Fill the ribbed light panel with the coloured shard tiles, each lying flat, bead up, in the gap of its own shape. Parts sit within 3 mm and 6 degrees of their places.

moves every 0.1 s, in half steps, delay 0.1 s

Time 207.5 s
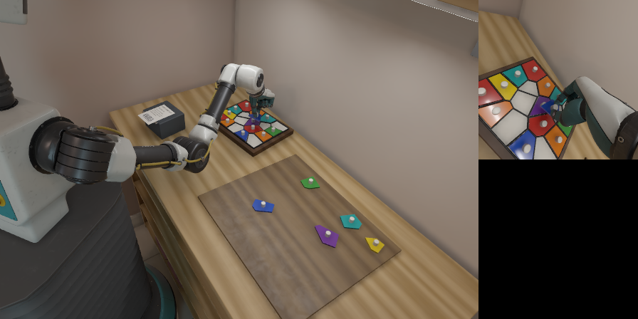C543 R515674506500600500545500589002t515534625i516559626m506544568r490541561l479540555e461660427

R457508562500452500500
R469512542502466499500
R482512519503482500500
R492506506
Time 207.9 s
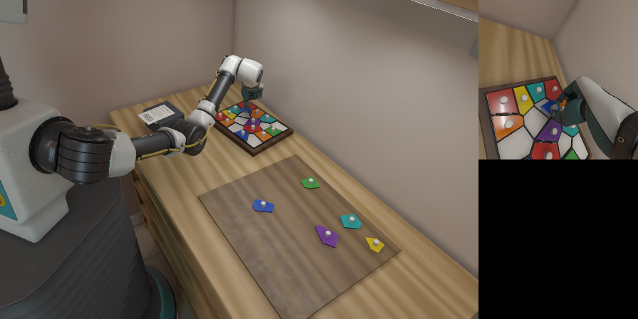C543 R507677519500600499513501599002t515534625i516559626m506544568r490541561l479540555e459651435

hold
hold
hold
R496510498500506500500
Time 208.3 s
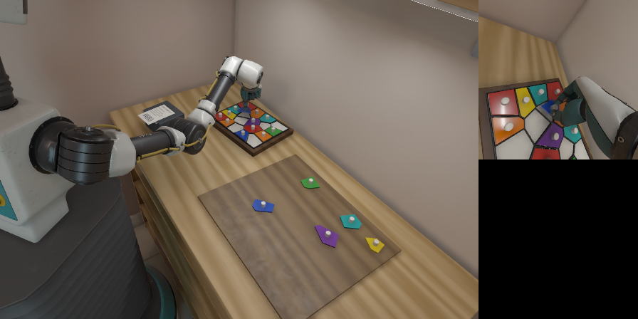C543 R506678520500600500510500600002t515534625i516559626m506544568r490541561l479540555e459651435

R496522498500510500500
R496524498
R497514500
R497508500
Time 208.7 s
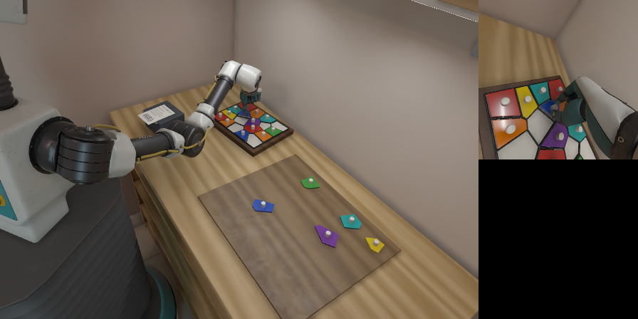C543 R506682520500600500514500599002t515534625i516559626m506544568r490541561l479540555e458653434

R496508498t501504499i500496499
R497504500t500501500i500499500
Rt500499500i500501500
R499498498t500497500i500503500
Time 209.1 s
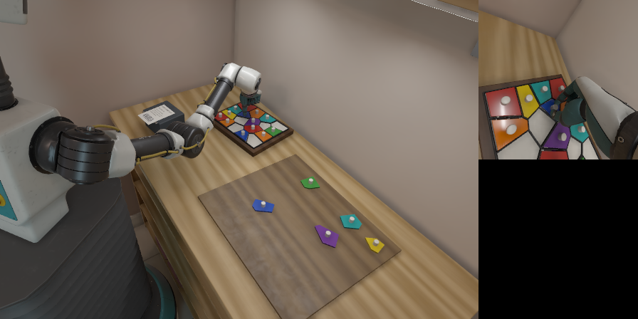C543 R506684520500600500514500599003t515533625i516559626m506544568r490541561l479540555e458654434

R498498497t500496500i500504500
hold
Rt500499500i499503500m500500502r500500501l500500501
hold
R497488500t500498499i499504499m500500502r500500502l500500502
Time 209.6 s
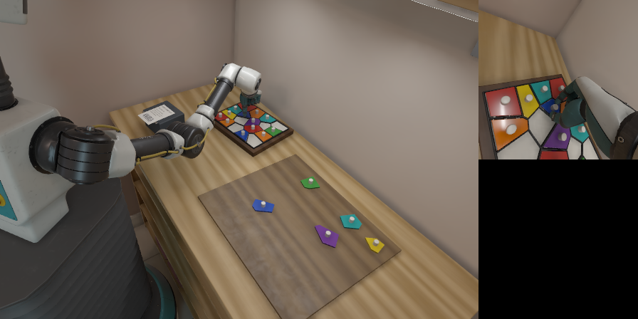C543 R506684520500600500514500599009t515530625i515563626m506544569r490541561l478540556e458654434

R497472500t500498500i500503500m500500502r500500502l501499503
R504460486499498498500i500502500m500499503r500500502
R519460460499494498500m500500502r500500502
R538470432500490500500m500500502r500500502
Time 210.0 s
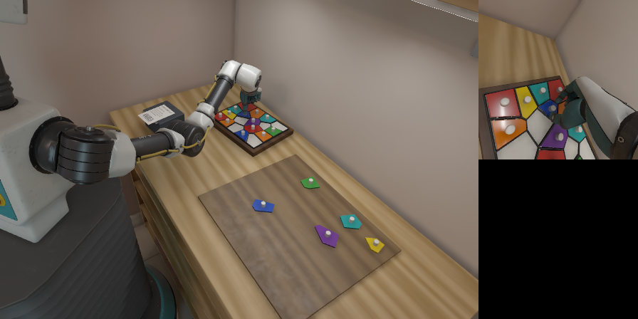C543 R507680519500600500514500599012t515528625i515566626m506544572r490541564l479540558e459653435

R552482408500488500500
R559490397500484500500r500499501l500500501
R560494392500484500500
R561494393501484502500
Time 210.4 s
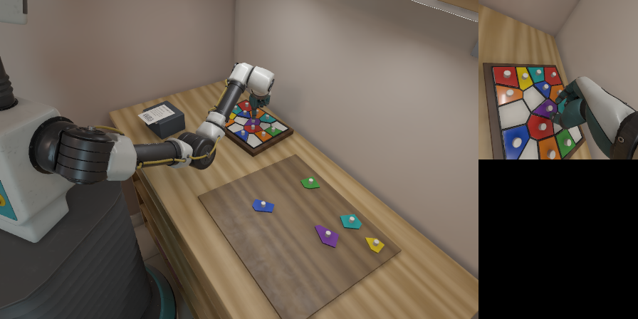C543 R516677504501600500506500600012t515528625i515566626m506544574r490541566l479539559e468657424

R561496393500484500500
R561494393498482501500
R560496392498484501500
R561494393501484502500
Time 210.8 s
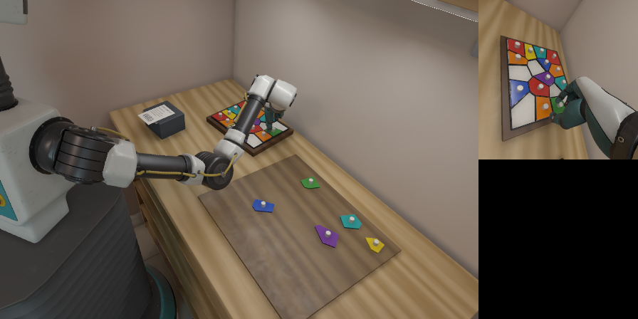C543 R528677483501600500494500600012t515528625i515566626m506544574r490540566l479539560e481658406

R561496393500484500500
R563494392500484500500
R560496392500484500500
R558496393500484500500
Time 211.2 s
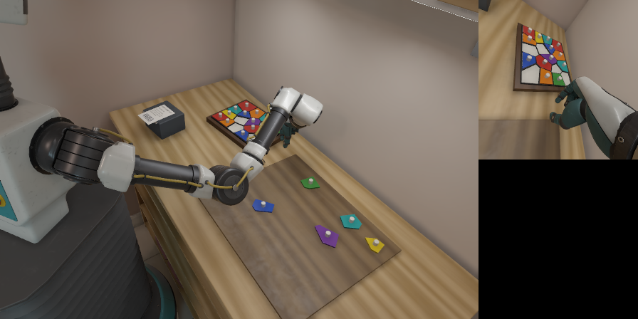C543 R542677460500600500482500598012t515528625i515566626m506544574r490540566l479539560e493650385

R560496392500484500500
R556502397500484500500
R554510404500486500500
R541522422500488500500
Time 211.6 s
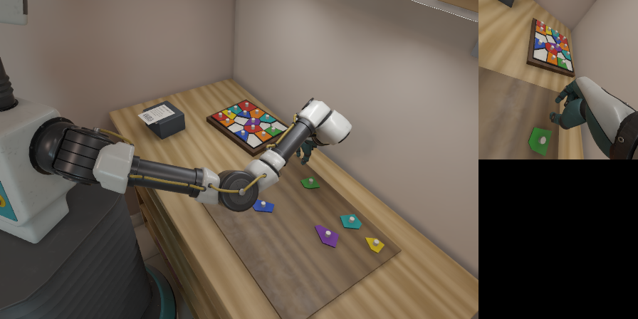C543 R553677442500600500473500596012t515528625i515566626m506544574r490540566l479539560e496644378

R525528447500492500500
R509526473
R501516489
hold
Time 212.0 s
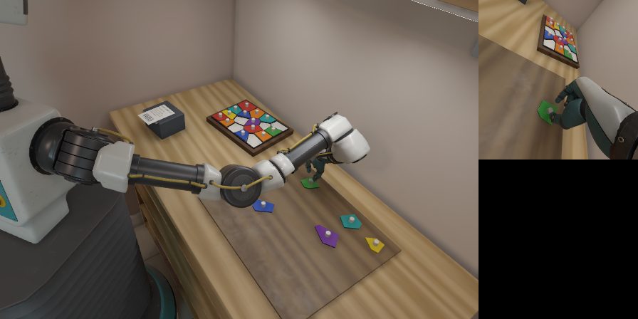C543 R560682431500600501467499594012t515528625i515566626m506544574r490540566l479539560e497641379

R494498499
hold
hold
hold
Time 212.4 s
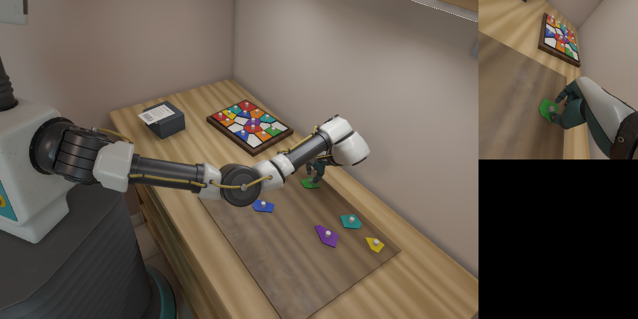C543 R560684431500600500467500594012t515528625i515566626m506544574r490540566l479539560e497641379

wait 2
R493494498
R492494499
hold
R493496498
hold
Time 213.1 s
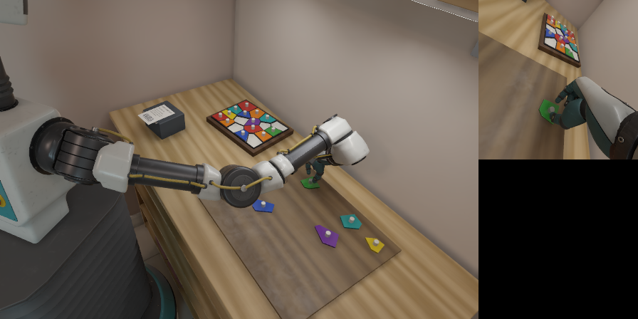C543 R560683431500600500467500594012t515528625i515566626m506544574r490540566l479539560e497641379

hold
R496508498
R498520497t500506500i500493500
R496522498
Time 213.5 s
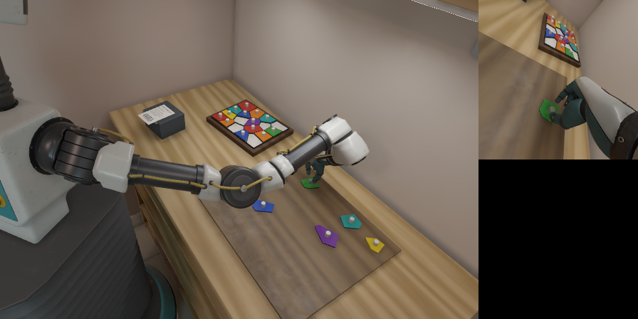C543 R560684431500600500467500594012t515528625i515566626m506544574r490540566l479539560e497641379

R496514498t501506500i501492500
Rt500506500i501492500
Rt500502499i500496499
Rt500505498i501493497m500500499r500501499l500500499
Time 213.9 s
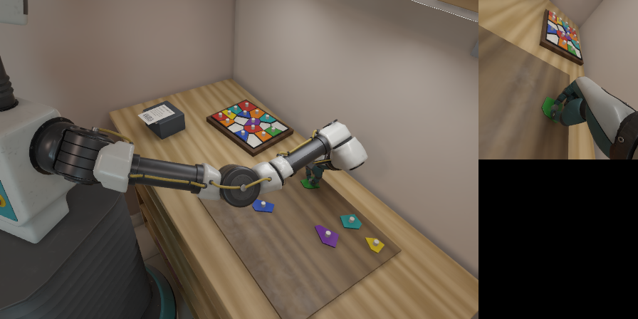C543 R560688431500600500467500594003t515534625i516559627m506544574r490540566l479539560e497642380

R495498497i501494497m500500497r500500497l500500497
Rt501506498i501495498
Rm500500497r500500497
Rt501505499m500500497l501501498
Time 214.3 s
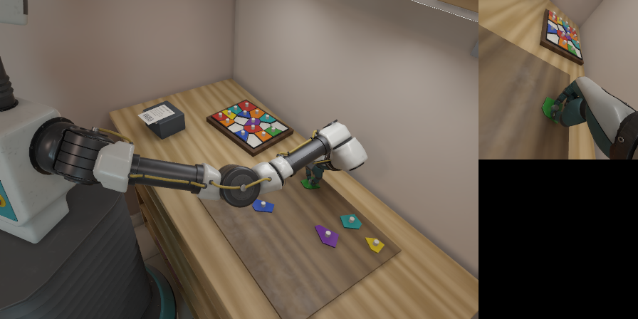C543 R560688431500600500467500594002t515534624i516558626m507544571r490540563l478539557e497642380

R493488498
R493478498r500501498
R491458505
R482440516500504500500
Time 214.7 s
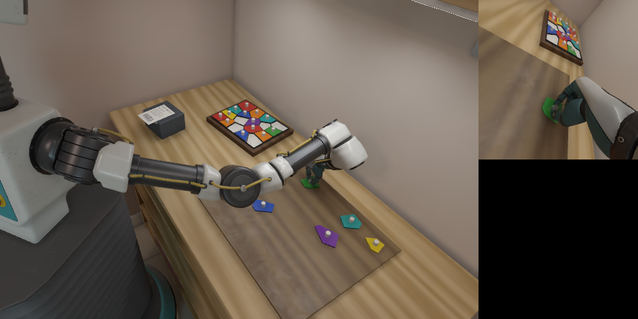C543 R560687431500600500467500594003t515534625i516558626m507544569r490541561l479540556e497642379

R465432540500512500500
R445444566500520500500
R428462590500526500500
R418482603500528500500
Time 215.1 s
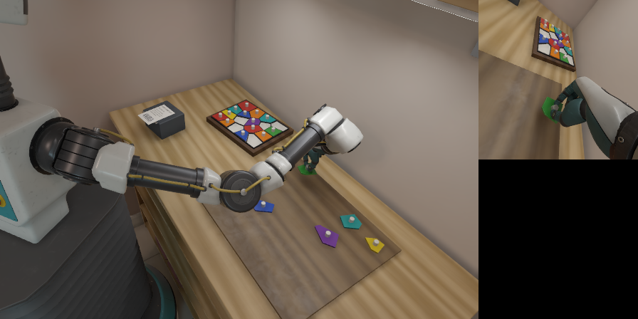C543 R553675440500600500476500597003t515534625i516558626m507544569r490541561l479541555e496644374

R414494611500530500500
R416498610500532500500
R416496610501532502500
R417496608503532500500
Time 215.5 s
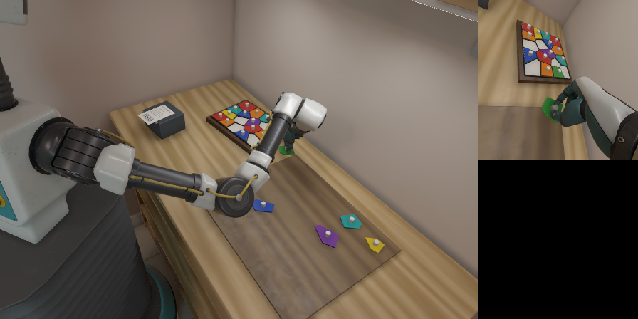C543 R539675459500600499493501600003t515534625i516558626m507544569r490541561l479541555e492653380

R417496608502532499500
R416496610500532500500
R417496611500532500500
R419496610499530498500
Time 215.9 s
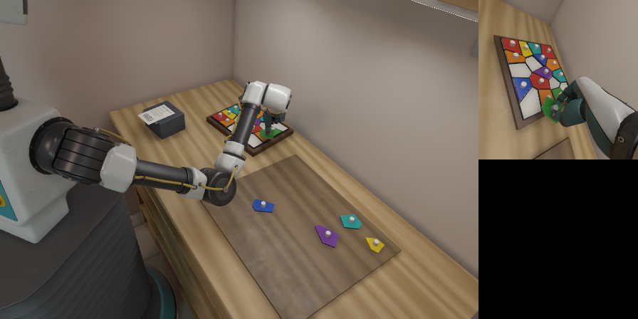C543 R523674480500600500515500599003t515534625i516558626m507544569r490541561l479541555e480664400

R420498606499530498500
R423500599499528498500
R435506582500524497500
R453512560500518497500
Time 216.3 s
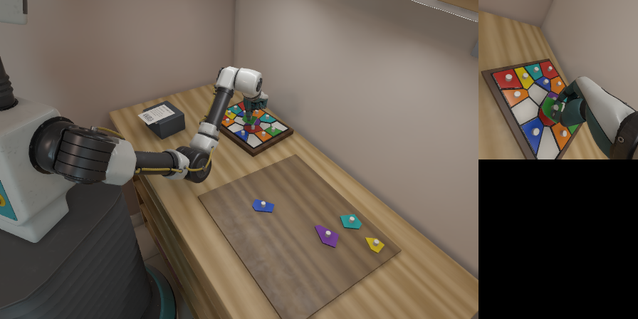C543 R507675503499600500536501593003t515534625i516558626m507544569r490541561l479541555e457665426

R472514535
R487510516500504500500
R495504504
R499500498
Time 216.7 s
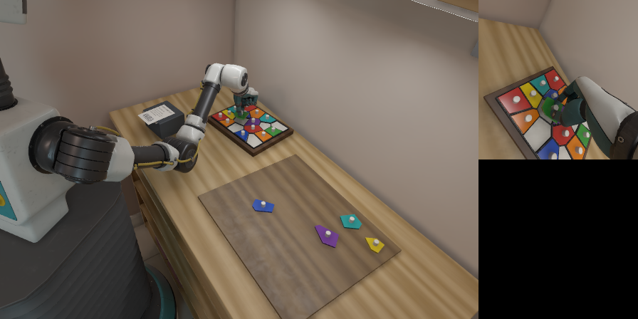C543 R502677510500600500542500591003t515534625i516558626m507544569r490541561l479541555e453665429

hold
hold
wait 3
R500496497
hold
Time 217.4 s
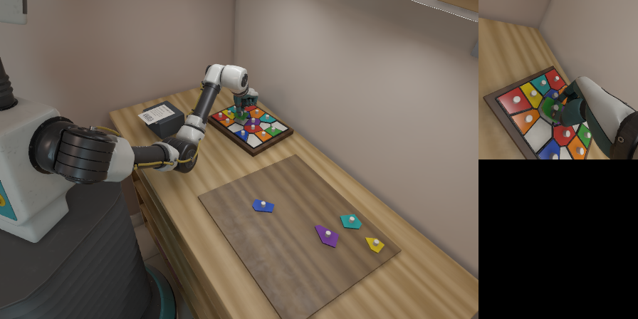C543 R502678510500600500542500591003t515534625i516558626m507544569r490541561l479541555e453665429

hold
hold
R497508500
R498520501502498499500
R497524500500496500500
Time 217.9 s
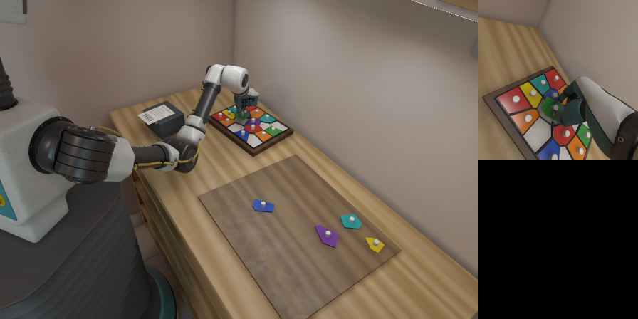C543 R502678510500600500542500591003t515534625i516558626m507544569r490541561l479541555e453665429

R499516498
R499510498
R499508498t501504499i501496499
Rt500501500i500499500
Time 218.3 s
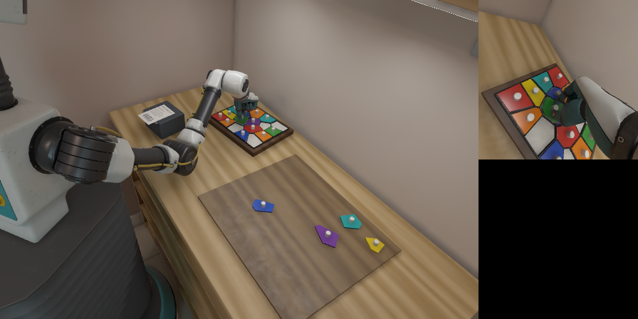C543 R503683510500600500540500591003t515534625i516558626m507544569r490541561l479541555e453667428

R496500498t500499500i500501500
Rt499497500i499503500
Rt500496500i500503500
hold
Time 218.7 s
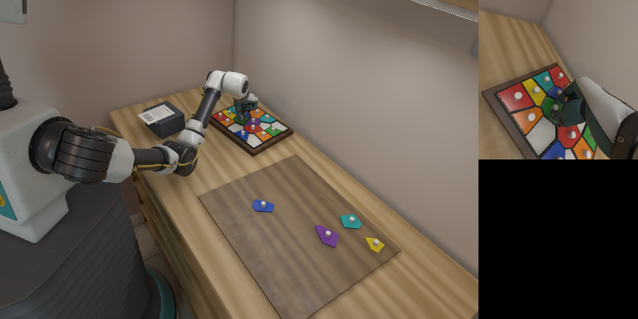C543 R502684510500600500540500591005t515532625i516560626m507544569r490541561l479541555e453667428

Rt500499500i500503500m500500501r500500501l500500501
Rt500501500
R497488500t500498500i499504500m500500502r500500502l500500502
R499474498t500498500m500499503r500500502
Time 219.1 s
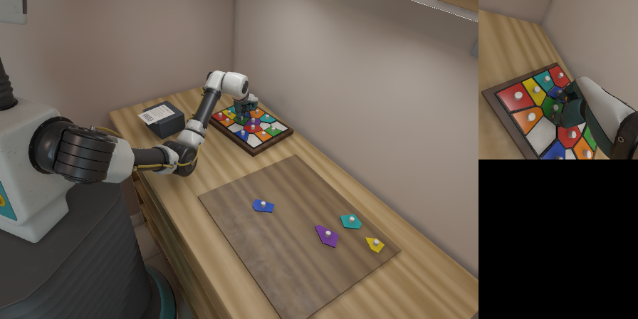C543 R502684510500600500540500591009t515530625i516563626m507544570r490541562l479541556e453667428

R511462489502506499500m500499503r500500502
R532460470502518499500m500500502r500500502l500499501
R558468447500532500500m500500502r500500502
R578480428500542500500l500499501
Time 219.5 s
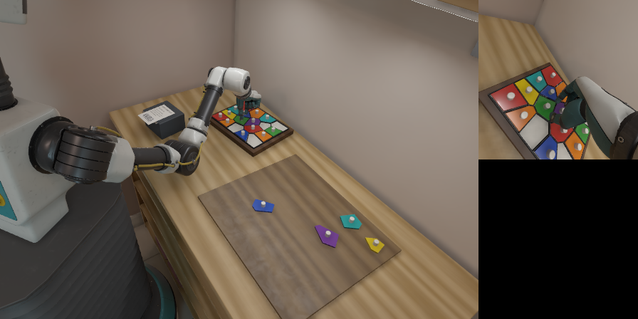C543 R508677505500600500550500587012t515528625i515566626m507543573r490541564l478540558e456666426

R590490417500546500500r500499501l500500501
R590494411499548498500
R586494409499548498500r500500501l501500501
R582496407499548498500
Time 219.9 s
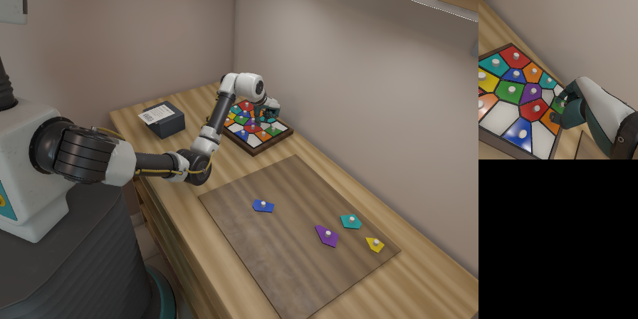C543 R524677491500600500572500570012t515528625i515566626m507543574r490540566l478540559e464667419

R583496404500548500500
R581496403500548500500
R579496400500548500500
R576496399499548498500
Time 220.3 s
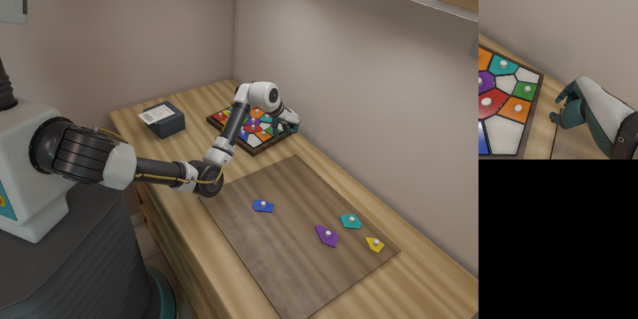C543 R540677472500600500590500543012t515528625i515566626m507543574r490540566l479539559e473667408

R572494398499548498500
R570494394499548498500
R568496393500548500500
R566496392500546500500
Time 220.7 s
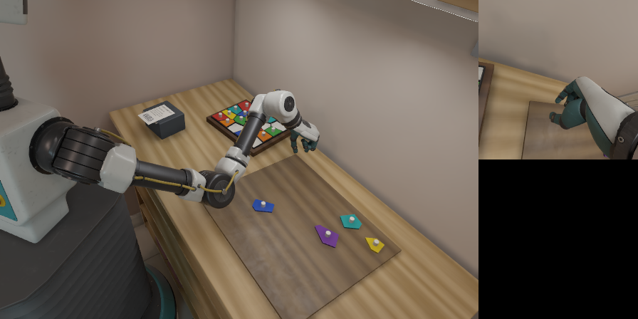C543 R557677450500600500600500508012t515528625i515566626m507543574r490540566l479539559e483663393

R563496389500548500500
R559494387499548498500
R556494387499548498500
R555494388500548500500
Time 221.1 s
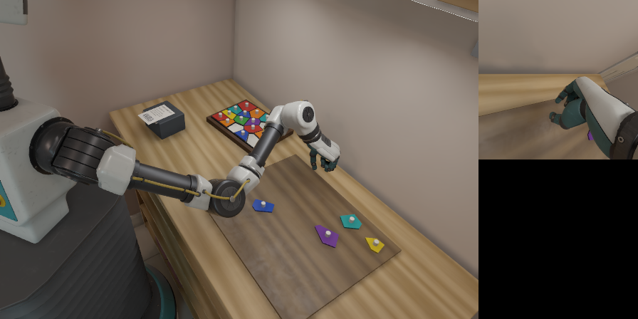C543 R568677431500600500598500480012t515528625i515566626m507543574r490540566l479539559e488659384

R554496384500550500500
R550496382500550500500
R543500387499546498500
R539508391499544498500
